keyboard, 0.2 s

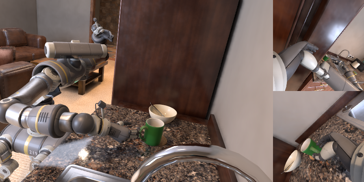R 36 395 670, 52 18 84, 80 24 -55, 29, tips 13 23 105, 18 64 105, 4 64 105, -8 27 74, -17 30 75. L -198 127 1312, -6 26 -96, -100 6 8, 81, tips 13 10 103, 18 -89 104, 3 -89 105, -11 -90 102, -24 -88 86. Camera 499, 4 34 94, 99 -13 0

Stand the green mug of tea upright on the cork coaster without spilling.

R> d1 f6 w3 k3 e7 x1
